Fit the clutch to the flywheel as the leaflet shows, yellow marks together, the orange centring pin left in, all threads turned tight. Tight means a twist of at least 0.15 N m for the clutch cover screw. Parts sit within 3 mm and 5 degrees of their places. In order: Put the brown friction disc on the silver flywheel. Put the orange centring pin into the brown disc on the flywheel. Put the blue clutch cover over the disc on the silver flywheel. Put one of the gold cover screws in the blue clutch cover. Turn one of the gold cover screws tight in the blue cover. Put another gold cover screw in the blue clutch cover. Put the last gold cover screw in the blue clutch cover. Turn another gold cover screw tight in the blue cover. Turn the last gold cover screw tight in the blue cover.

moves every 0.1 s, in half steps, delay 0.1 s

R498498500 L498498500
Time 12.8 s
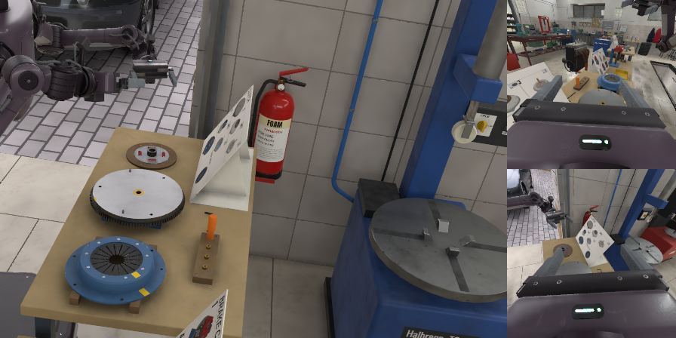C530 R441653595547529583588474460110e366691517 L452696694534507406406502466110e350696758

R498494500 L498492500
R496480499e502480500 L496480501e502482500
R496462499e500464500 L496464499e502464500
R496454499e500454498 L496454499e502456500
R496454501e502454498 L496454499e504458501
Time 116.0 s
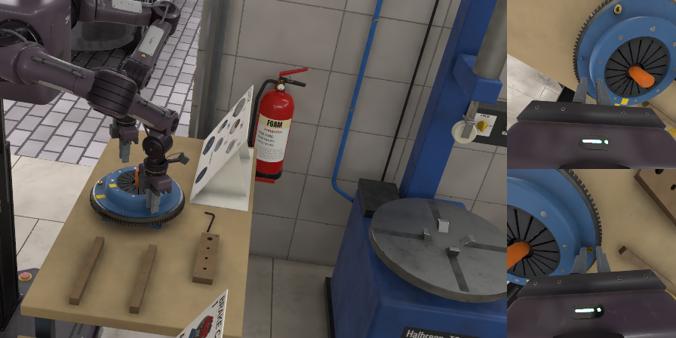C530 R464757612500600500569500428017e441643557 L434746656500600500555500417016e449651723

R498498500500392500500e500504502 L464498461500396500500e516486445
R498498500500394500500e502500506 L466498463500394500500e512490445
R498498500500394500500e502500504 L467500465500394500500e508502452
R498498502500398500500e502498506 L469506467500396500500e506504454
R496500506500424500500 L473518473500396500500e500522462
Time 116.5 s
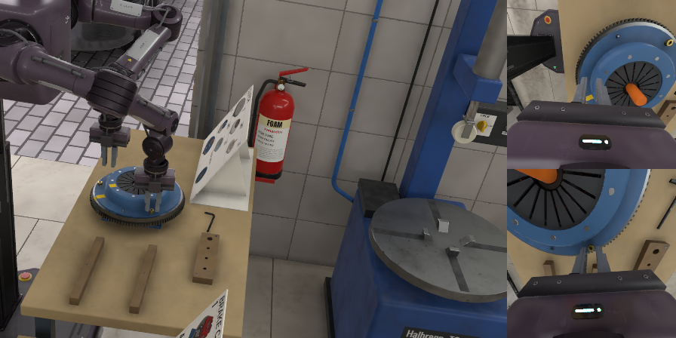C530 R464757611500600500598500522017e441643557 L425747646500600500600500503016e453649708

R494498508500452500500 L479526479500398500500e497538478
R494498504500478500500 L483530485500412500500e496542490
R496500502500494500500 L488528491500428500500e494538496
R498508502 L492518494500454500500
R498514502500500500483 L496508496500478500500
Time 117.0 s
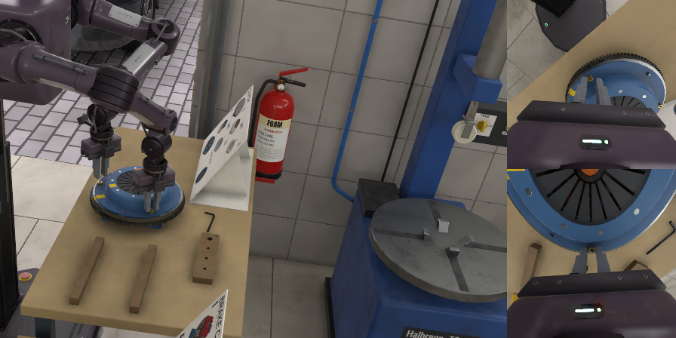C530 R463758612500600500586500552017e442641559 L420754641500600501566500575016e452658701

R498510500
hold
hold
L498500502
hold
hold
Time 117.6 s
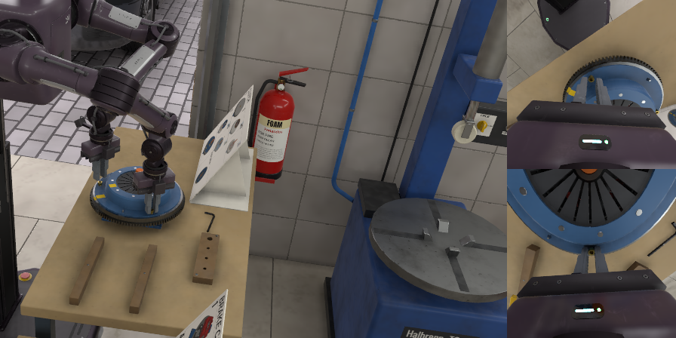C530 R463760612500600500586500552012e442643559 L420755641500600501562500579016e451660701

hold
R498498500500528500500 L498508500
R498498500500556500500 L500518500
R496498500500578500500 L498520500
R496498500500594500500 L498518500498500500484
R496498500500602500500 L498510500
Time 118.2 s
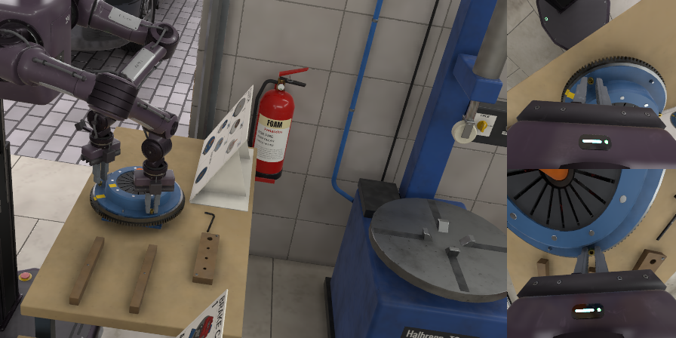C530 R463760612500600500599500516012e441646557 L420758640499600501562500579016e451662700

R496498500498602500500
R496498500498602500500
R496498500500602500500 L498498500500504500500
R496498500500602500500 L498500502500526498500
R496498500500604500500 L498500502500552498500
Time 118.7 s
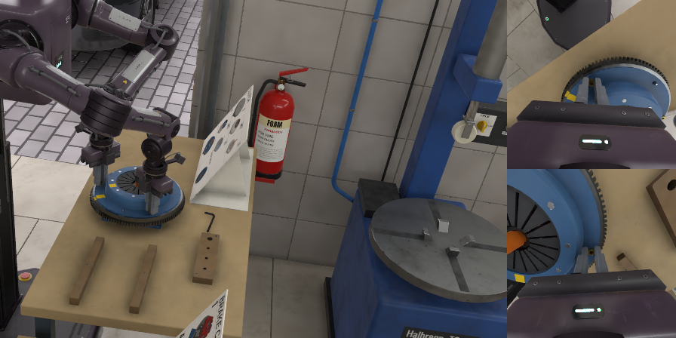C530 R463760612500600500568500427012e438654553 L420759640499600500563501578011e451662701

R496498500500602500500e494520496 L498500502500578500500e505472484
R496498500500602500500 L498500502500596500500
R496498500500602500500 L498500502500600500500
R496498500500602502500 L498500502500602500500e505464478
R496498502500604502500 L498500502500602498500
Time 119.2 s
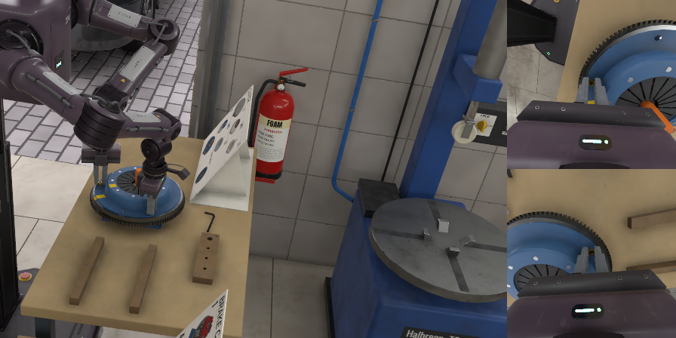C530 R463760612500600500476500403012e435661551 L420759640499600500599501514010e452656697

R496498502500602500500 L498500502500602498500
R496498502500602500500 L498500502500604500500
R496498500500602500500e500504504 L498500502500604500500e499464474
R496498500500602500500e504496504 L498500502500602498500
R496498500500602500500e502502504 L496500502500602498500
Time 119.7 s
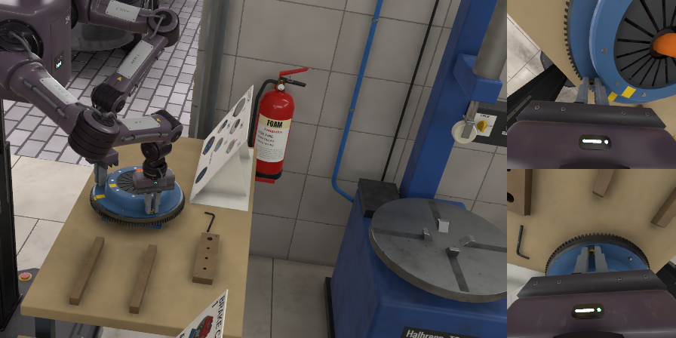C530 R464760612501600501403501476012e433666550 L420759640500600500557500418010e453644688

R496498500500602500500e504498506 L496500502500602500500
R496498500500602502500 L496500502500602500500e498482488
R496498500500604502500e504498506 L496500502500602500500e500496498
R496498500498602500500 L496500502500602500500e500500502
R498498500498602500500e502500504 L496500502500604500500e500504508
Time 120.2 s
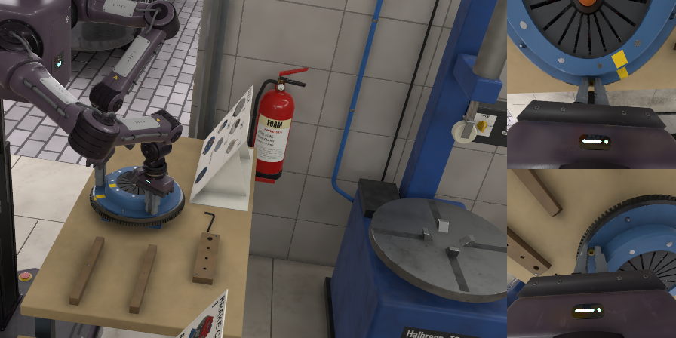C530 R463760612500600501421500561012e433665550 L420759640500600500473500404010e452640684

R496498500500600500500e504496508 L496500504500604500500e502500504
R496498502500586500500 L496500504500602500500e502504504
R496498500500564500510 L496500504500602500500e500498502
R496498500500536500505 L498500504500602500500e500498502
L498500504500602500500e502508510
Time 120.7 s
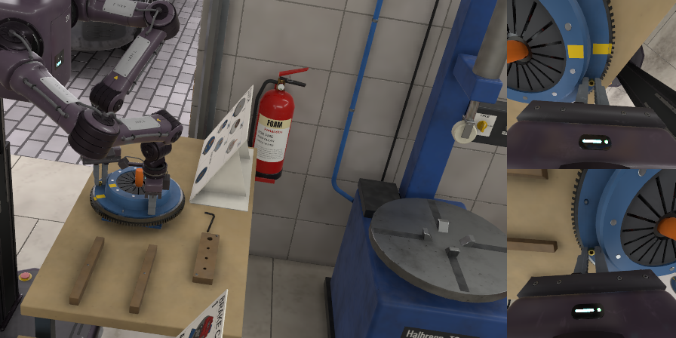C530 R463760612501600500493500600012e433667550 L420760640500600499404500470010e452639684

L498500504500602500500e500500502
L498500504500602500500e500500500
R498498504 L498500504500602500500e502510510
L498500504500600500500e502508508
L498500504500584500500
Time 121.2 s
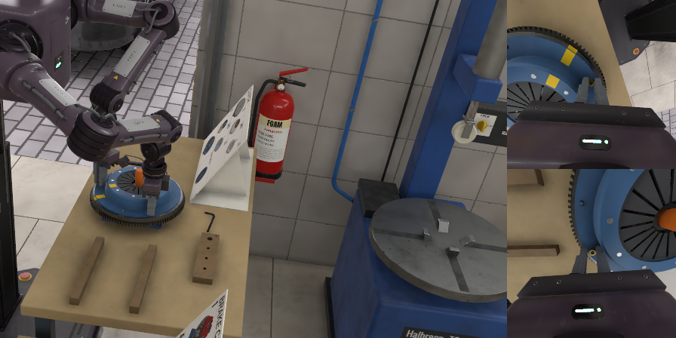C530 R463760612501600500499500600016e433667550 L420760640500600500423500564010e452640685

L498500504500564500510e502506504
L498500504500536500506
L498500504500512500500
hold
hold
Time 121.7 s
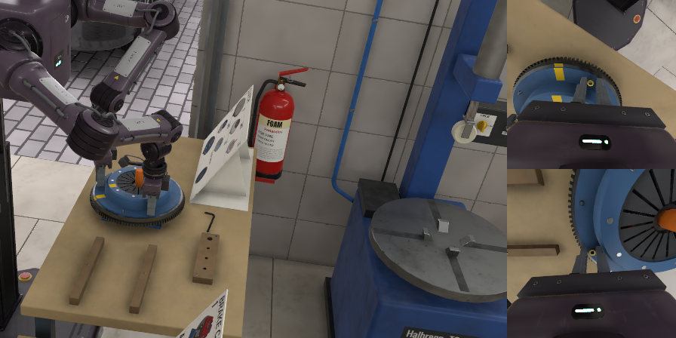C530 R463760612500600500498500600016e433667550 L420760641500600500463500593020e452640686

L498498500
L498498500
hold
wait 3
R500490500500484500500 L494490502500484500500
R502482498500464500500e512474500 L490484502500464500500
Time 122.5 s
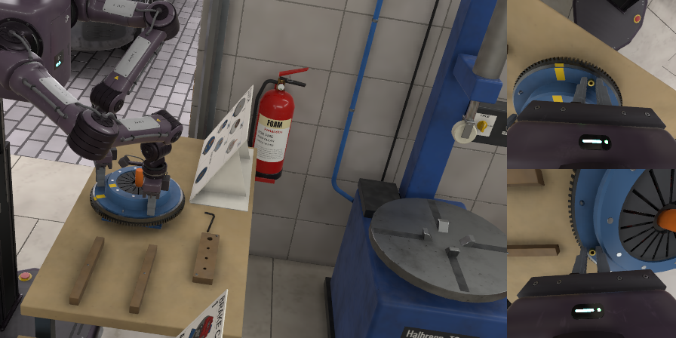C530 R463760612500600500498500600016e433667550 L420760640500600500463500593016e452640686

R500486498500434500500e516460501 L492488502500434500500
R500494498500408500500e514466505 L496494502500406500500
R500496500500396500500 L500498502500396500500
R498498500500394500500 L498500502500394500500
R498498502500394500500 L498500500502394498500
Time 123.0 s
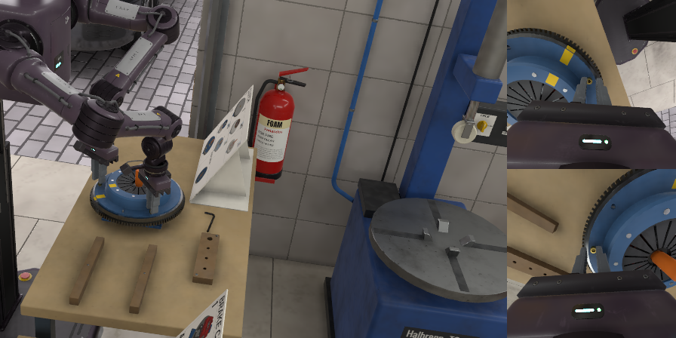C530 R464758611500600500435500576017e435659550 L419757640499600500412500548016e453646692

R496500502500392500500 L498500500502392498500
R498498500500392498500 L496500500500392500500
R498498500500394498500 L498500502500394500500
R498498502500394500500 L498500502500394500500
R498498502500394500500e511474514 L498500502500394498500
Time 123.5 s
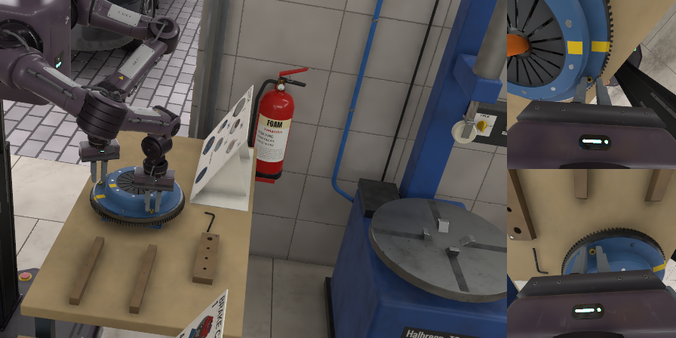C530 R464758611500600501401500483017e437654551 L419757640500600500414500449016e452657698

R498498502500394500500 L498498500500394498500
R498498502500392500500 L498498500500392500500e498504502
R498500500500394500500 L498500502500394500500e500496500
R498498500500394498500 L500498500500394500500e500498502
R498498500500394498500 L498500502500392500500e498502498
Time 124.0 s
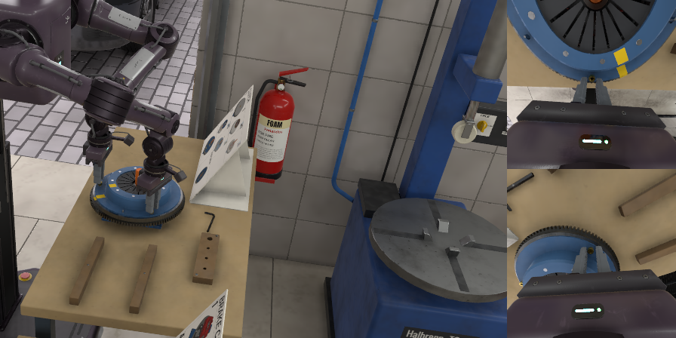C530 R464758611499600500464500407017e440646555 L419757640500600500499500400016e451661700

R498498500500392500500e504492508 L498500502502394500500e502496498
R498498500500394500500e502502504 L498498502500394500500e500498500
R498500500500394500500e500506502 L498498500500392500500e498504504
R498498502500392500500e502502504 L496500500500392500500e500500500
R498498502500394500500e500502502 L498500500500394500500e500498500
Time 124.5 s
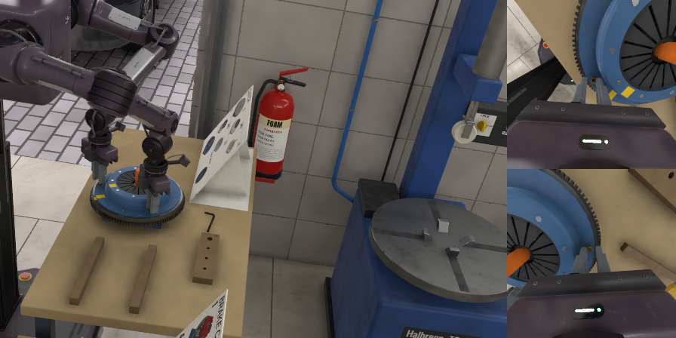C530 R464758611500600500562500421017e441643557 L419757640500600500586500449016e451662700

R498498502500394500500e500504500 L498498502500394500500e500496500
R498500500500394500500e502500504 L498498502500394500500
R498500500500392500500e500502502 L498498500500392500500e500500502
R498498502500398500500 L500500502500398500500e500496500
R496498504500424500500 L502500500500424500500
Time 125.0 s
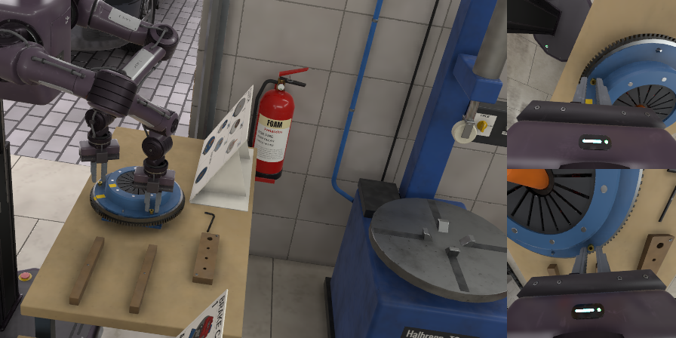C530 R464758611500600500599500513017e441643557 L419757640500600500588500547016e451662700

R494500506500452500500 L504500502500452500500
R494506506500478500500 L502508502500478500500
R496512504500494500500 L500514502500494500500
R498510500 L498510500
hold
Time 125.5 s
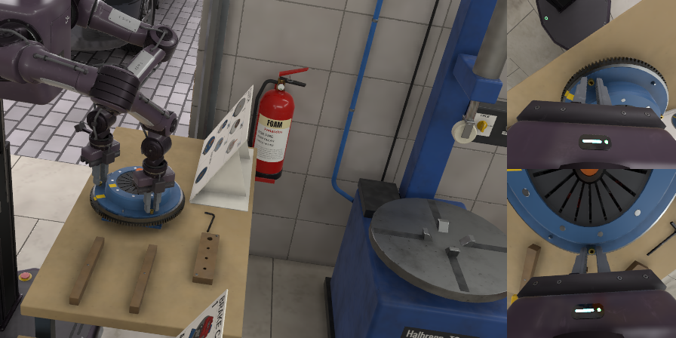C530 R463760612500600500586500552017e442642560 L420760640500600500562500579016e450664702

hold
R498498502500500500483 L498498502500500500483
hold
hold
L498500500
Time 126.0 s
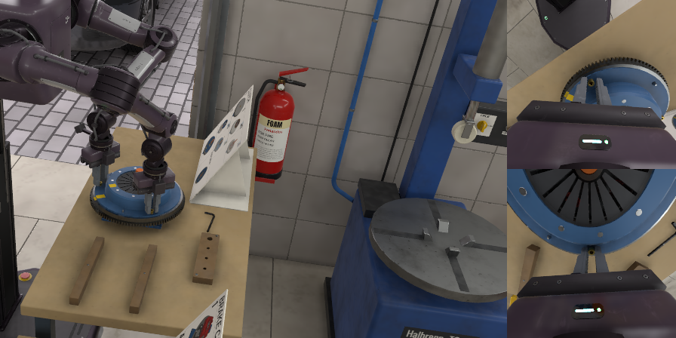C530 R463760612500600500586500552012e442642560 L420760640500600500562500579016e450664702

R496500500
hold
R496500500500504500500 L498500502500504500500
R498500500500526500500 L498500502500526500500
R498500500500554500500 L498500502500554500500
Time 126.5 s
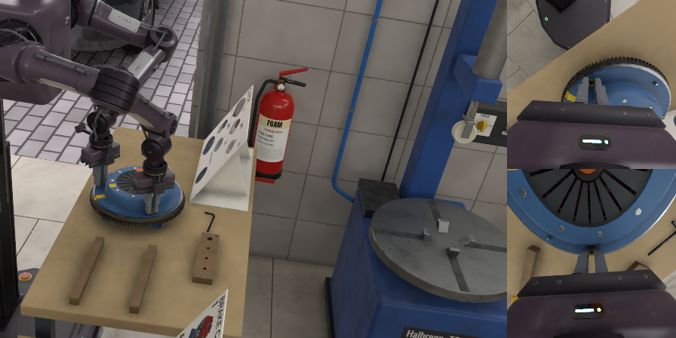C530 R463760612500600500588500548011e442642560 L420760640500600500565500576010e450664702

R496500500500578500500 L498500502500578500500e507472486
R496500500500594500500 L498500502500594500500
R496500500500602500500 L498500502500600500500
R496500500500602500500 L498500502500602500500e505468480
R496500500500602500500 L498500502500602500500
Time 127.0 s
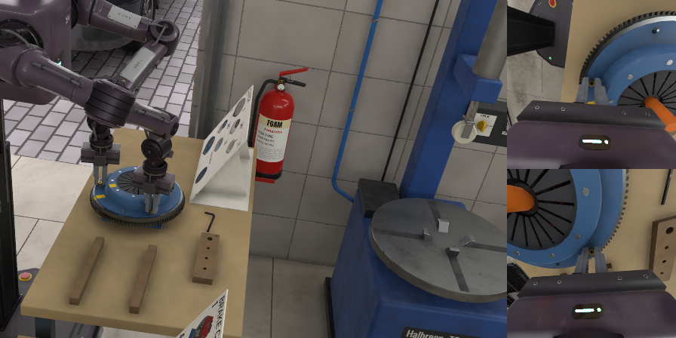C530 R463760612500600500595500468011e440649556 L420760640500600500600500504010e452658698

R496500500500604502500 L498500500500602500500
R496500500500602502500 L498500502500602500500e503466478
R496500500500602500500 L498500502498604500500
R496500500500604500500 L496500502500604500500e501464476
R496500500500602500500 L496500502500602498500
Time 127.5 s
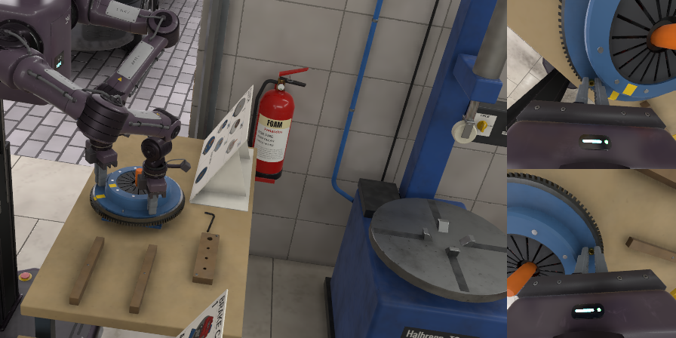C530 R464760612500600501525501403011e437657552 L420760640500600500558500418010e453648692

R496500502500602500500 L496500502500602500500e497464470
R496500502500602502500 L496500502500602500500
R496500502500602502500 L496500502500602500500e498484488
R496500502500602500500 L496500502500602500500e500496500
R496500502498602500500 L496500504500602500500e500500500
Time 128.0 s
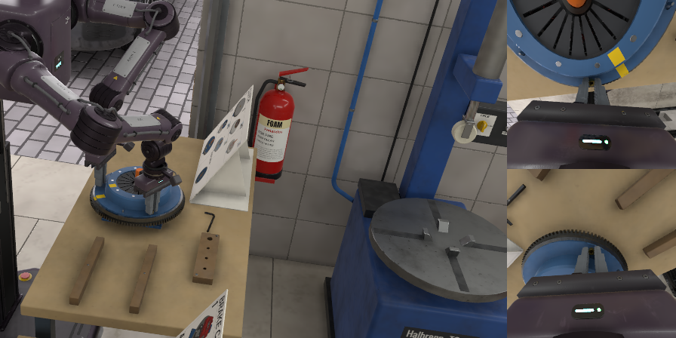C530 R464760612500600501433501426011e434663550 L420760640500600500463500407010e452640685

R496500502500604502500e500508504 L496500504500604500500e500502504
R496500502500604500500e502502504 L496500504500604500500e500504508
R496500502500602500500e502502504 L496500504500602502500e504506508
R496500502500602500500e504498504 L496500504500602502500e504506510
R496500502500602502500 L498500504500602500500e500498500
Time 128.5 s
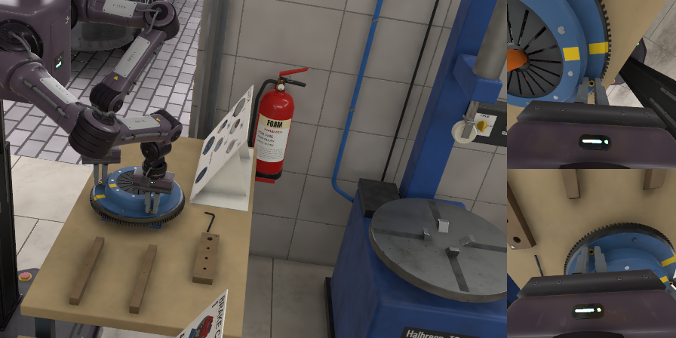C530 R463760612501600500403501526011e433665550 L420760640500600500401500490010e452640685

R496500502500602502500e502500504 L498500504500602500500e500502504
R498500500500602500500 L498500504500602500500e500500502
R498500502500602500500e502500504 L498500504500602500500e500502502
R498500500500600500500e504496508 L498500504500600500500e504506506
R498500502500586500500 L498500504500586500500e502506504
